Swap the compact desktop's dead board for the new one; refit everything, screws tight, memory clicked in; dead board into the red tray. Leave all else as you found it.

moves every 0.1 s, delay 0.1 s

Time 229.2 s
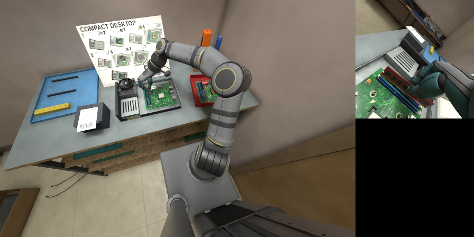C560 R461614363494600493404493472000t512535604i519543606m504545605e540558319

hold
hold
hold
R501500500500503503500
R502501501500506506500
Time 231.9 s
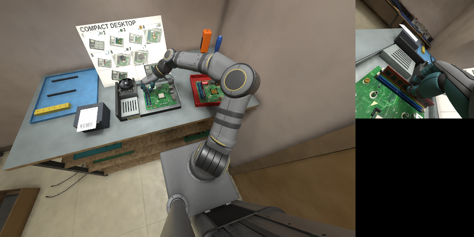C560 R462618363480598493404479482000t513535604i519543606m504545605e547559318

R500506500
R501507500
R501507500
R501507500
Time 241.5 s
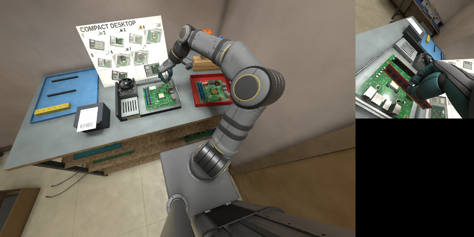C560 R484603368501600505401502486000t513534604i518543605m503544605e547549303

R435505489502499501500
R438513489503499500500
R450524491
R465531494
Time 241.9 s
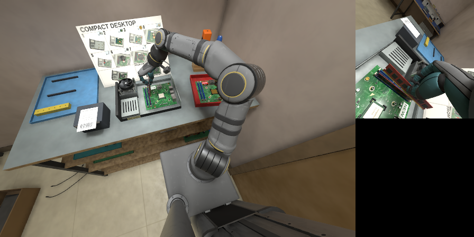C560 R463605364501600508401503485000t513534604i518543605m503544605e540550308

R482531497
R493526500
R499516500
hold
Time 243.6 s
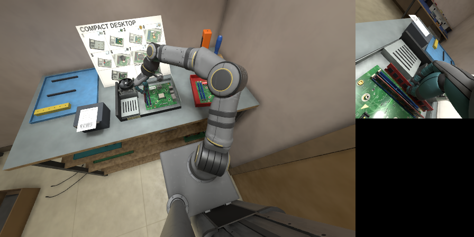C560 R457617362503600504403504474000t513534604i517543605m502543604e536556317

hold
R501500501498496500500
R501500501496492501500
R500500501496492501500
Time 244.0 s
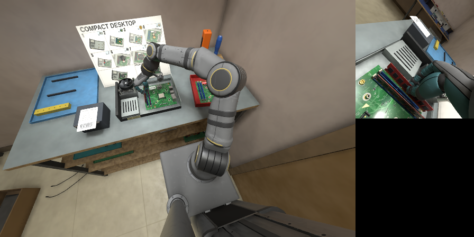C560 R457617362503600502404504472000t513534604i517543605m502543604e536557318

hold
hold
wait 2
R501501501
R501503501499500501500t502518492
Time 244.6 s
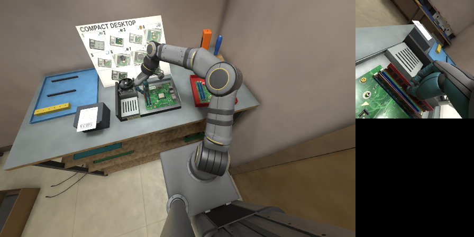C560 R457617362503600500406502466000t513534604i517543605m502543604e536559321

hold
R501502500
hold
hold
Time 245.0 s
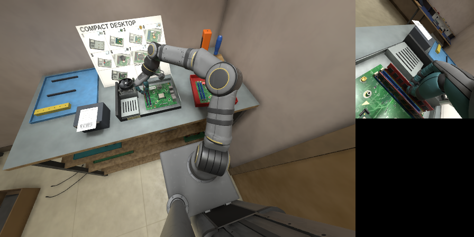C560 R457618362502600499406501466000t513534604i517543605m502543604e536560321

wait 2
R500500500
R500502500
R500504500
R500506500
R500507500
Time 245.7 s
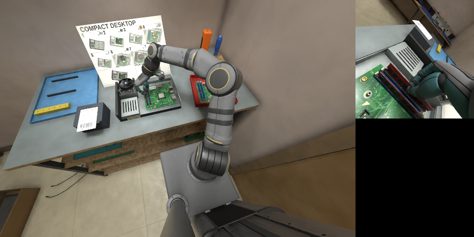C560 R457619362502600499406501466000t513534604i517543605m502543604e536560322

R500507501
R501507501
R501505500
hold
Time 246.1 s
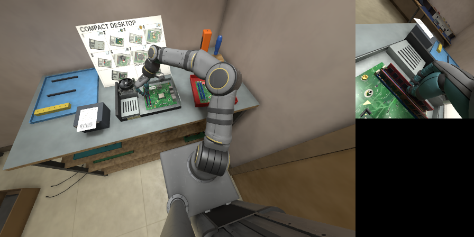C560 R457621362502600499406501466000t513534604i517543605m502543604e536561322

hold
hold
R499500500t500509497i500494498m501497499
R498500500t501500500i500499500m500499500
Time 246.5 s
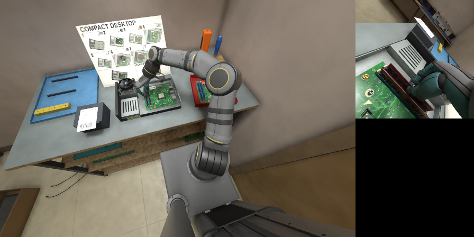C560 R457622362502600499406501466000t513534604i517543605m502543604e536561322

Rt500499500i500501500m500501500
Rt500499500i500502500m500502500
Rt500499500
Rm500502500
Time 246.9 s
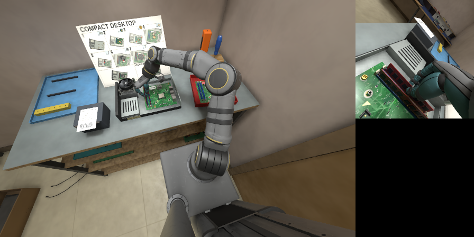C560 R456622362502600499406501466000t513532604i518545605m503544604e536561323

hold
Rt500500499
Re496495496
R500500500e491491492
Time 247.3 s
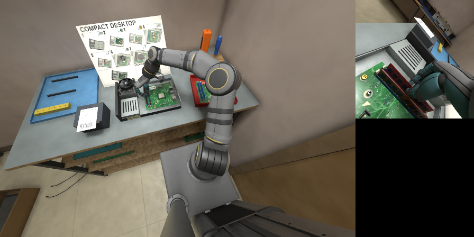C560 R456622362502600499406501466003t513531604i518546605m503546604e536561323

Re485488488
Rt500501500e483487486
Re482488486
hold
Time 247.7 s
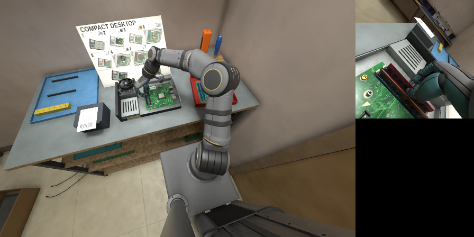C560 R456622362502600499406501466003t513530604i518546605m503546604e532558320

Rt500502500e491495493
hold
hold
hold
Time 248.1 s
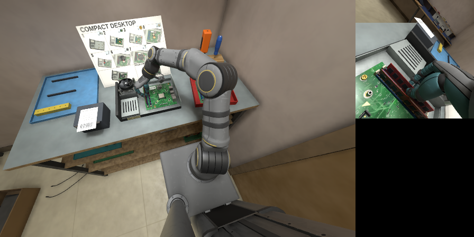C560 R456622362502600499406501466002t513531604i518546605m503546604e528556317

hold
R500494500
R501487500t500501499
R502476499e507497497
R504468498t500499499i500502500m499502500e512497497
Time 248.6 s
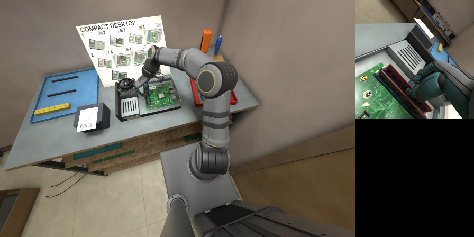C560 R456620362502600499406501466002t513531604i518546605m503546604e528555316

R508460496t500491501i500509500m500509501e515496495
R511455495t500485501i500515500m500515501e516495492
R511458494t500481501i500519500m501519500e514496493
R510466495t500480501i500520500m501519500e512497495
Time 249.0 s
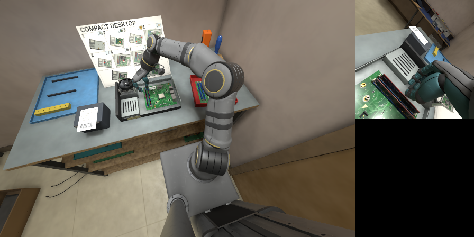C560 R458608361502600499406501466016t513525604i518553605m502554605e533554315

R506479497t500480500i500519500m501519500e508499498
Rt500481500i500519500m501519500
R501497500t500482499i500518499m500518500
hold
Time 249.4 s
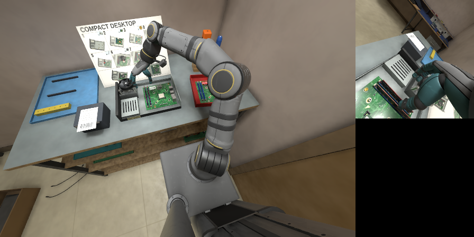C560 R460600360502600499406501466063t513502605i518578606m503577605e536553314

Rm500507500
hold
R501499501500501500500
R502495501501502500500
